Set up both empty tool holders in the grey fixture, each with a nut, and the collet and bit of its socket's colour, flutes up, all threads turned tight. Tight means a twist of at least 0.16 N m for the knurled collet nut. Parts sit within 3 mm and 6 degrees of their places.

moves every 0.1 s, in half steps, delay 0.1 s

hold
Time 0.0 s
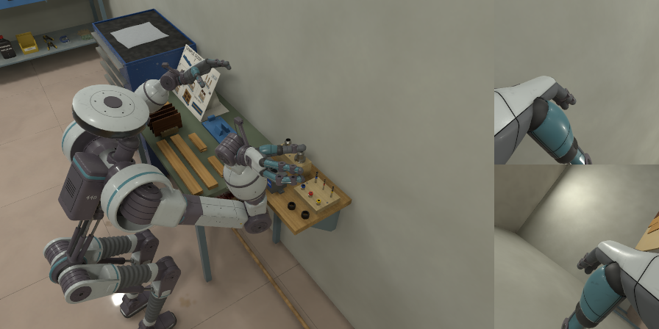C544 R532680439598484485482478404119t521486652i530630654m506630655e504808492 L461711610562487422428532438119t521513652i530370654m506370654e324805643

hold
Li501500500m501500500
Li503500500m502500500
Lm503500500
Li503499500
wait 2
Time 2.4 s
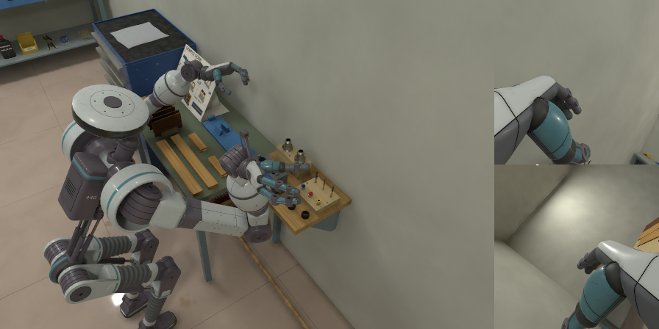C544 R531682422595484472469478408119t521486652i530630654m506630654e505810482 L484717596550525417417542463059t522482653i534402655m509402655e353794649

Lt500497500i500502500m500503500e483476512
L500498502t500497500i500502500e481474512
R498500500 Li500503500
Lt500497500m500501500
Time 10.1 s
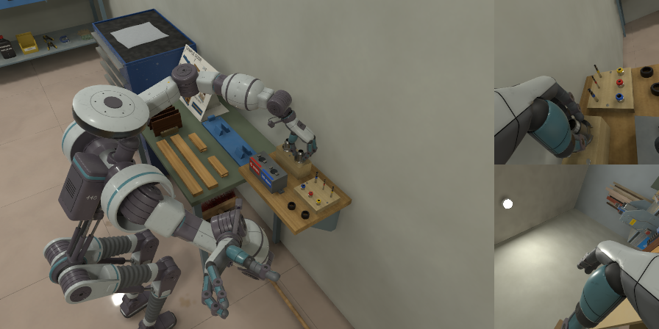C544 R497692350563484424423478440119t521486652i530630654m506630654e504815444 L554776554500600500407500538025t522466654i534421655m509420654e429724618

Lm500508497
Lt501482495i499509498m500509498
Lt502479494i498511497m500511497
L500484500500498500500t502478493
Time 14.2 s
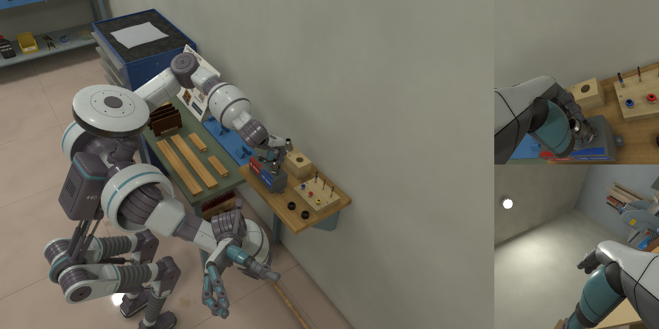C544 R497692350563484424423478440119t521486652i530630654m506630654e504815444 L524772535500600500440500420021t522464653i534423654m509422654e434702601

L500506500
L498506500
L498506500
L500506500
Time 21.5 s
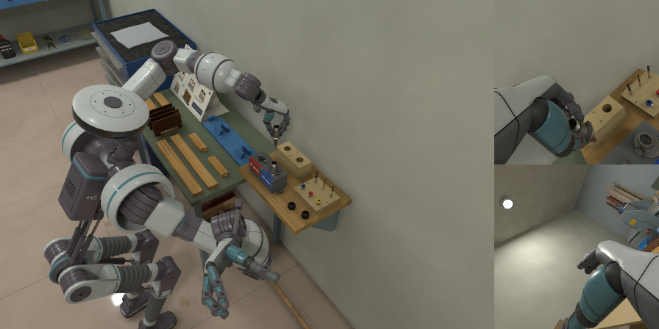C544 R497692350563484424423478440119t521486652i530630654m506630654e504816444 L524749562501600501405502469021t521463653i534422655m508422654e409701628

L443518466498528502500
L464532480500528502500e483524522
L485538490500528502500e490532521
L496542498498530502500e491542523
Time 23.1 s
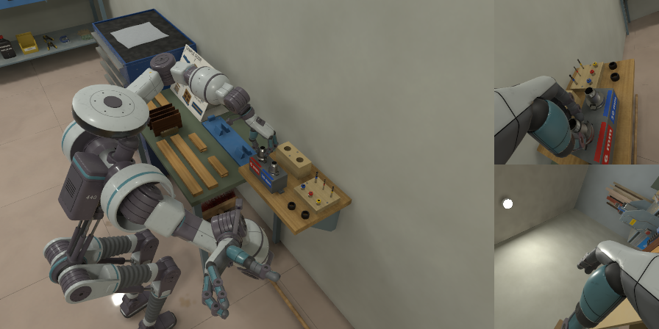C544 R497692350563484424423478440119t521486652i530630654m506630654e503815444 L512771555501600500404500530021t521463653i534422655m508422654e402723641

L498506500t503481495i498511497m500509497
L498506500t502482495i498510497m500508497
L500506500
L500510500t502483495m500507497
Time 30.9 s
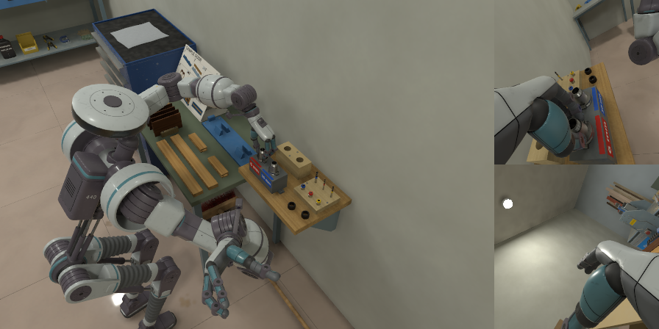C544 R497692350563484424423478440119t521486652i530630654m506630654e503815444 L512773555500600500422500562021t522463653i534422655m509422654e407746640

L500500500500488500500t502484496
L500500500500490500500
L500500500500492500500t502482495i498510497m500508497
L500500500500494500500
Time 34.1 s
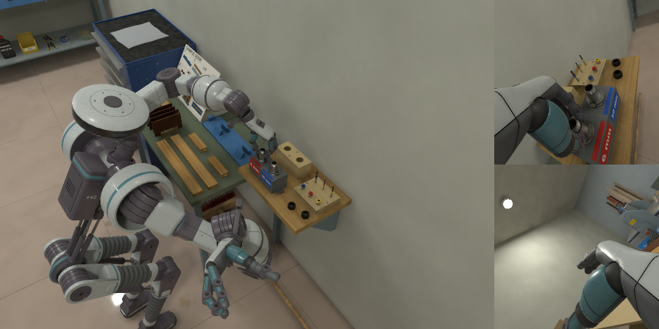C544 R497692350563484424423478440119t521486652i530630654m506630654e503815444 L512774555500600501403500524021t521463653i534422655m509422654e406741641

L500498498500492500500
L500498500500492500500
L500498500500492498500e498488500
L500498500500494498500e500488498
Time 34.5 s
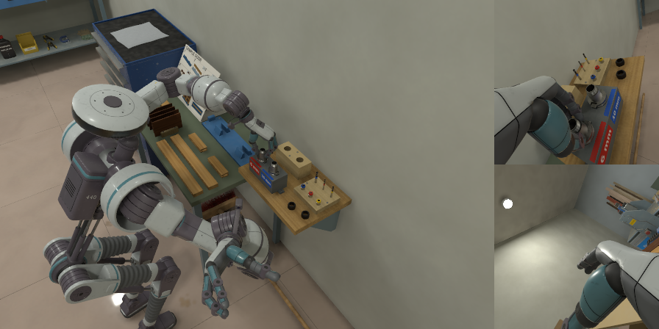C544 R497692350563484424423478440119t521486652i530630654m506630654e503815444 L512774555500600501402500518021t521463653i534422655m509421654e407740640

L500498500500494500500
hold
hold
hold
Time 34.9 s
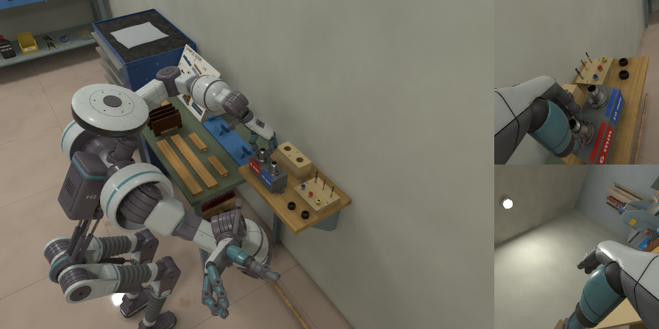C544 R497692350563484424423478440119t521486652i530630654m506630654e503815444 L512774555500600500401500515021t520463653i534422655m509421654e407739640

L500500500500506500500
L500502500500512500500
L500506500t504483495
L500506500
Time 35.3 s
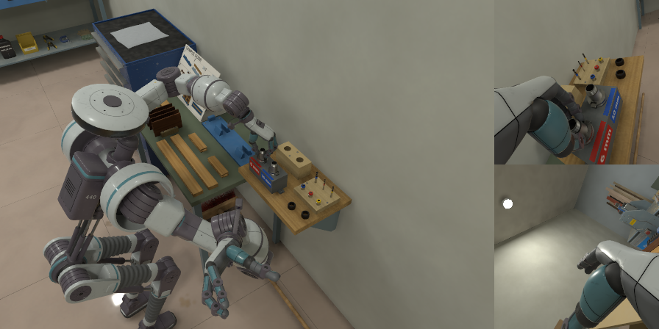C544 R497692350563484424423478440119t521486652i530630654m506630654e503815444 L512774555500600501402500520021t520463653i534422655m509421654e406739640

L500504500
L500504500
L500504500
L502506500
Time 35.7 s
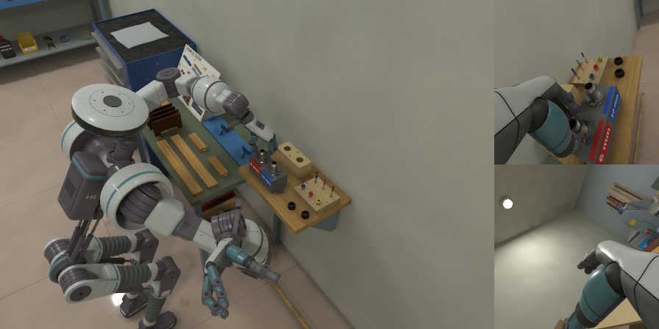C544 R496692350563484424423478440119t521486652i530630654m506630654e503815444 L512775555500600501402500520021t521463653i534422655m509421654e406740641

L502508500
L500498500
hold
hold
hold
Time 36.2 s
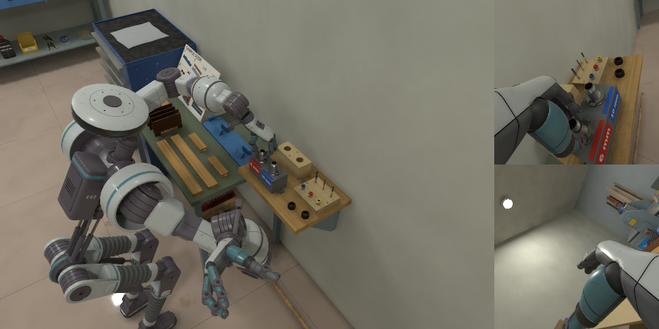C544 R497692350563484424423478440119t521486652i530630654m506630654e503815444 L512775555500600501402500520021t521463653i534422655m509422654e406741641

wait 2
L502502500t503487497i499507498m500506498
Lt501496499i500502499m500502499
L500500500t500501500i500499500m500499500
L500498500
L500492500t500501500i500499500m500499500
L500482500i500499500m500499500
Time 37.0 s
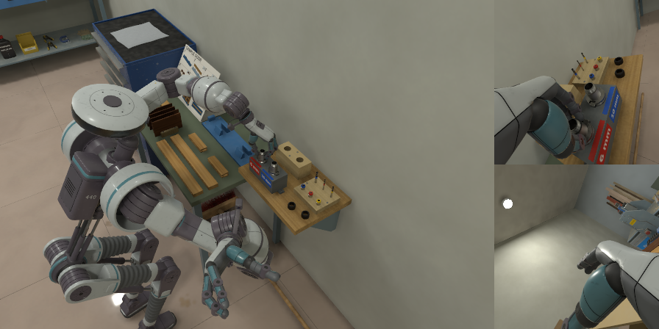C544 R497692350563484424423478440119t521486652i530630654m506630654e503815444 L512775555500600501402500520025t521465653i534421655m509420654e406741641

L500466500t500503500i500496500m500496500
L500452500t500507500i499493500m500493500
L500444500t501506500m500494500
L502446500t501503500e503464494
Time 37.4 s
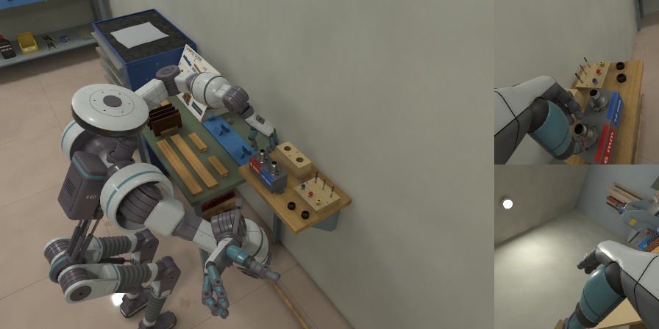C544 R497692350563484424423478440119t521486652i530630654m506630654e503815444 L512769555500600501402500520032t521468653i534417655m509416654e407737640

L502466500
hold
hold
L500500500
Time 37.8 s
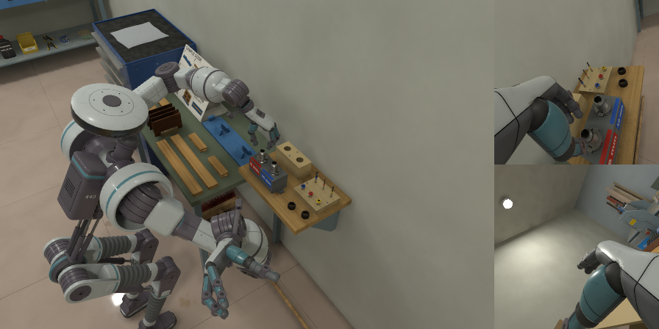C544 R497692350563484424423478440119t521486652i530630654m506630654e503815445 L512761555500600501402500520038t521471653i533413655m509413654e407733639

hold
Lt500504501i500493501m499505497
Lt499517503i496480503m498520484
Lt500531501i495467501m498532461
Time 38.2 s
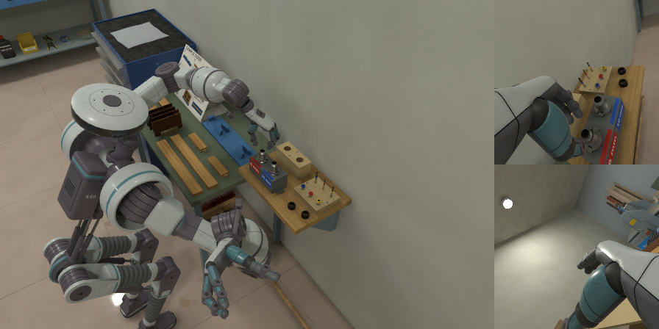C544 R497692350563484424423478440119t521486652i530630654m506630654e503815445 L512761555500600501402500520041t521473654i533409655m509416652e407733639

Lt501535498i490468497m500524454
Lt501526496i493479496m501511463
Li494489496m501502477
Lt500506499m501501488
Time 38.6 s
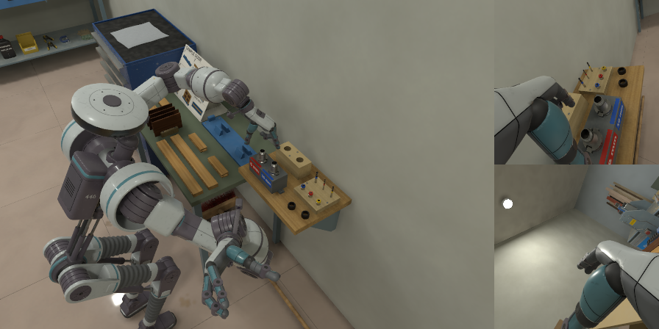C544 R497692350563484424423478440119t521486652i530630654m506630654e503815445 L512761555500600501402500520078t522508653i524375654m508445605e407733639

Li498498499
hold
Lm500500499
Lt500495501i500503501
L511500493496496500500t500492501i500511502
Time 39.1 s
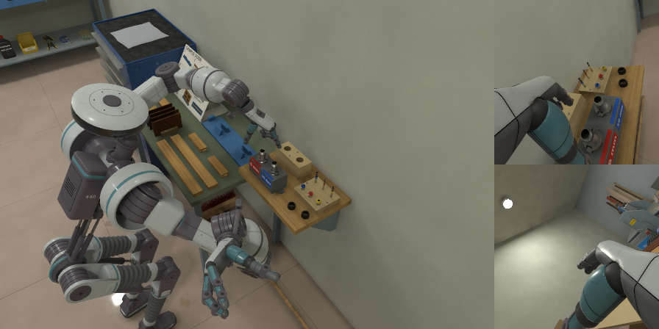C544 R497692350563484424423478440119t521486652i530630654m506630654e503815445 L512761555500600501402500520086t521514652i521370652m509446594e407733639

L526500483490488497500t500490501i500514502
L537500474486482496500t500490500i500514501
L542498468484480496500t500489500i500511500
L544498467484480496500t500489500i500511500
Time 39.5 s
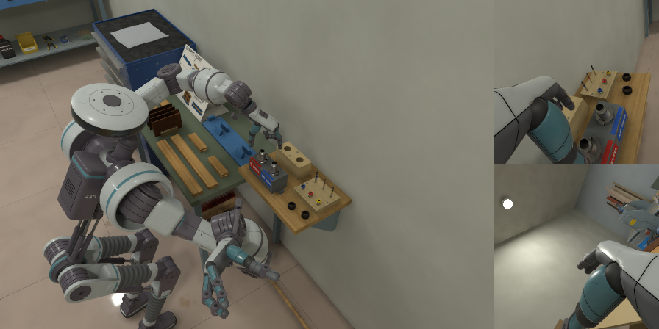C544 R497692350563484424423478440119t521486652i530630654m506630654e503815445 L517761551502600494401502512068t522503653i521384655m509446593e410734637

L544498469484480496500t500489500i500511500e529508479
L544498471483480494500t500489500i500511500e527506479
L542498468483480494500t500489500i500511500
L542500468485480494500t499489500i500510500
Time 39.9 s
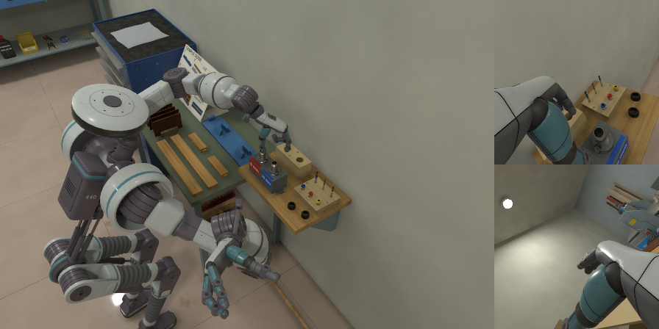C544 R497692350563484424423478440119t521486652i530630654m506630654e503815444 L526760545505599484400505499050t522491653i522397655m509446593e417736632

L542504466484480496500t500490500i500505500
L544506469482480496500t500501500
L542510468483480494500t501495499i501509499m500500498
L542514470485480494500t500501500i500502500m499500500e527518473
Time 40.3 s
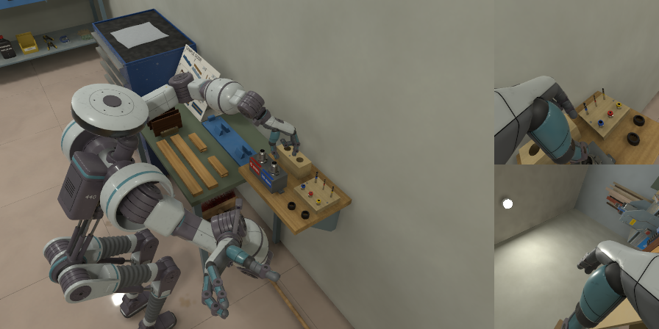C544 R497692350563484424423478440119t521486652i530630654m506630654e503815445 L536761537512595471402507481033t521479653i522407655m509446593e424740626

L540516470485480494500t500496500m500500501e525518475
L538522470484480496500t500494500i500503500m500500499
L535530472482478496500t500498500i500498500m500500501
L531536475483478494500
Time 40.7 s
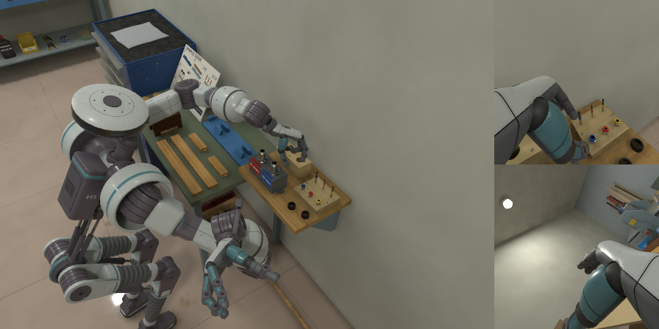C544 R497692350563484424423478440119t521486652i530630654m506630654e503815444 L545763531519591463406507468030t522478653i522409655m508446593e430745621

L526544481485480494500m500500501
L520548484484480496500e510544483
L515552488484480496500e503548488
L509554493485480494500e499554492
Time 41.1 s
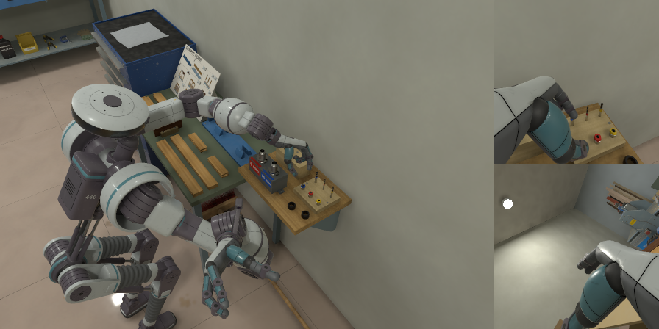C544 R497692350563484424423478440119t521486652i530630654m506630654e503815444 L552773525529584455413504451029t522476653i522408655m508446593e433754616

L502554496484480496500e494556495
L500538498488486497500e494540497
L500518498
hold
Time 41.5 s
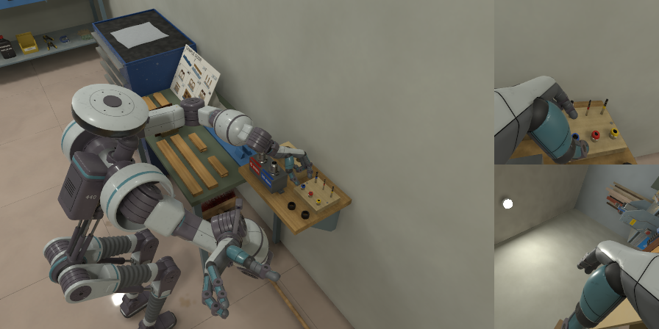C544 R497692350563484424423478440119t521486652i530630654m506630654e503815444 L554783524538578451420500440029t522476653i522408655m508446593e432765615

hold
hold
L500508502t500496500i500503500
L500516502t500495500i500505500
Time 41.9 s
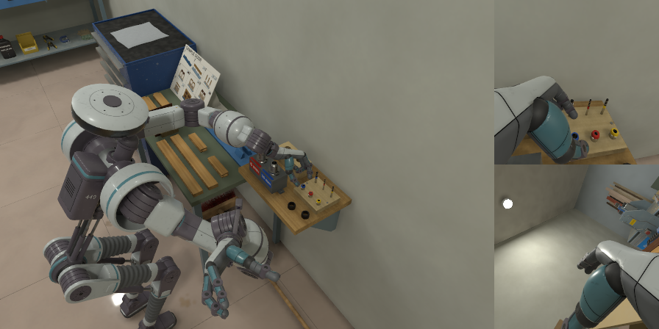C544 R497692350563484424423478440119t521486652i530630654m506630654e503815444 L554783524538578451421501439029t522476653i522408655m508446593e432766615

L500520502
L502520502t500496500i501505500
L500520502t500497500i501504500
L500520500t499497500i500504500
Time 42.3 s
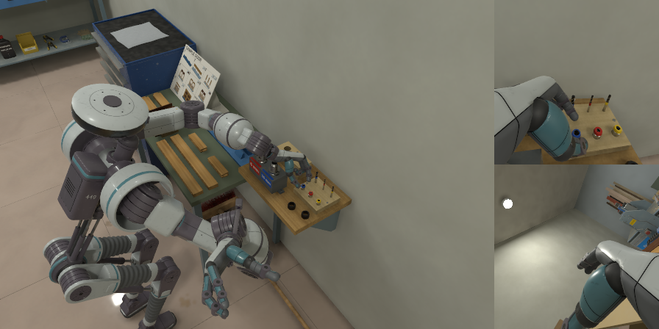C544 R497692350563484424423478440119t521486652i530630654m506630654e503815445 L554787524538578451421501439022t522471653i522413655m508446593e431768615

L500518500t500497500i500504500
L500514500t500495500i500505500e500502500
L500514500t500493500i501507500
Lt500490500i501509500
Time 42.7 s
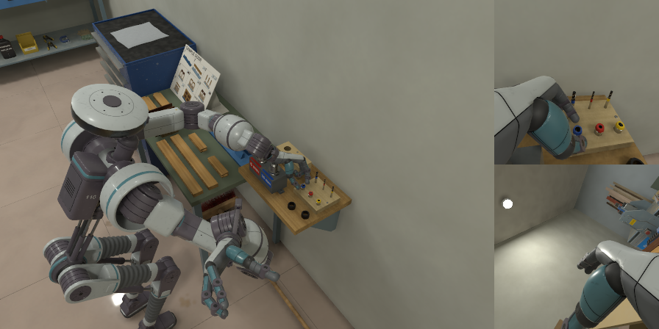C544 R496692350563484424423478440119t521486652i530630654m506630654e503815444 L554790524537579451420500439014t522466653i523419655m508446593e431769615

L502512498t500490500i501505500
Lt500497500i500505500
Lt500501500i500501500
Lt500499499i501505499m500500499
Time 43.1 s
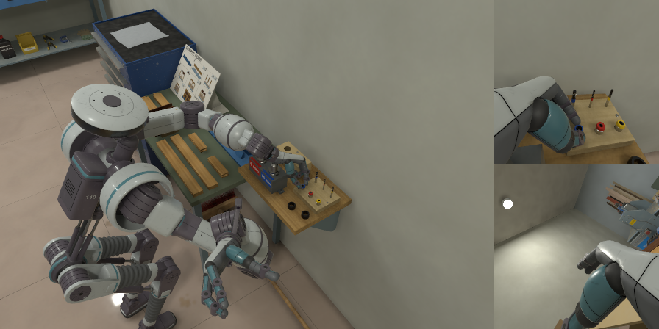C544 R496692350563484424423478440119t521486652i530630654m506630654e503815444 L553791524536580452420499439003t522459653i524425655m508446593e432769615

Lt500494498i501507498m500500496
Lt500491497i501508497
L502508498m500500496
L502500498t501496499i501504499m500500496
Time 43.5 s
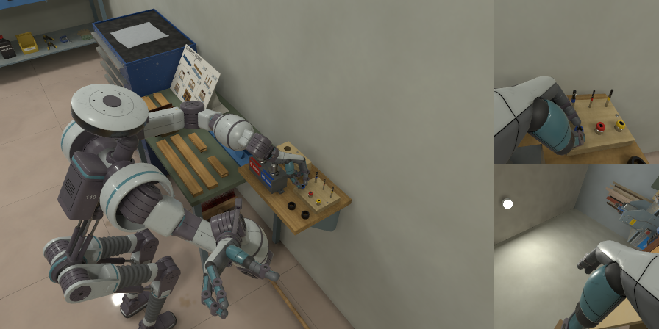C544 R496692350563484424423478440119t521486652i530630654m506630654e503815444 L554791524536580452420499439002t521458653i524427655m509446590e431769615

L502488498m500500496
L500478500m500500496
L496470502
L487462507t500498500i500502500m500499497e494476513
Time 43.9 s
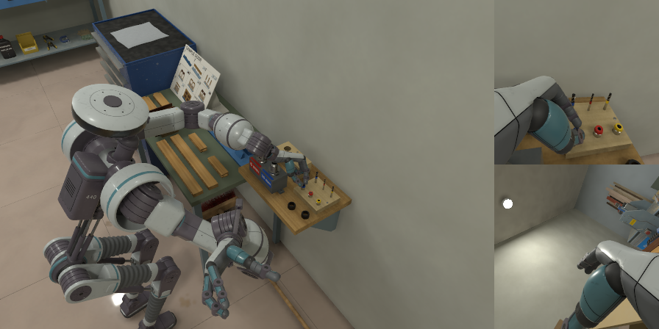C544 R497692350563484424423478440119t521486652i530630654m506630654e503815444 L554788524538578451420500439000t522455652i525431654m509446585e431769615

L477454511t499504501i499496501m500500509
L472456513t499501502i499497502
L483476506t500501500i500499500m500500508
Lt500501500i500499500
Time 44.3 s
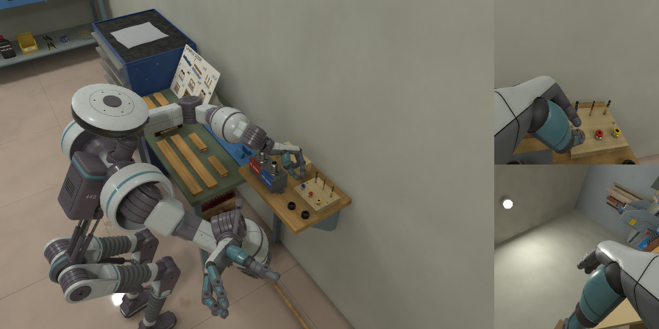C544 R496692350563484424423478440119t521486652i530630654m506630654e503815444 L549779526539578451421501439000t521456653i524428655m509446592e429764618

Lt500499500i499500500
L502500498500496500500t500503501i499496501
L504500496502484504500t500506500i499493500
L507502491505472507500t500510500i499491499
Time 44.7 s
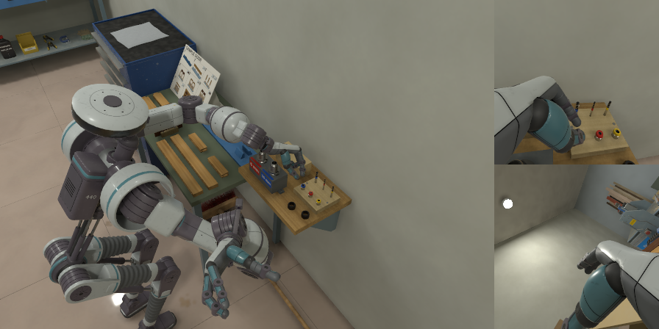C544 R497692350563484424423478440119t521486652i530630654m506630654e503815444 L549779526540578452422500437000t522457653i524427655m509445593e429764618

L510504487505468507500t500510500i499491500
L509506489505466507500e537480454
L509508491505466507500e540472450
L509506489507466507500e540454450
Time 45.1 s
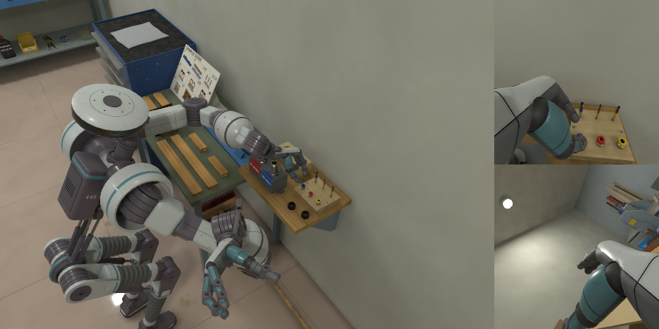C544 R497692350563484424423478440119t521486652i530630654m506630654e503815445 L551780525545581462437499422015t521467653i523418655m509445593e436761610

L509508489507466509500i500499500e538442450
L507508491505468509500e536436450
L507510493505468509500e534440445
L505508494505470507500e528448449
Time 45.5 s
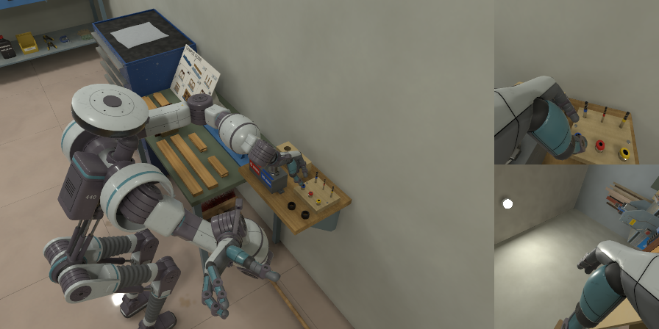C544 R497692350563484424423478440119t521486652i530630654m506630654e503815445 L553781524548584477458499409017t521468653i523417655m509445593e444750600

L502504496e515470470
L500502500502496502500
hold
hold
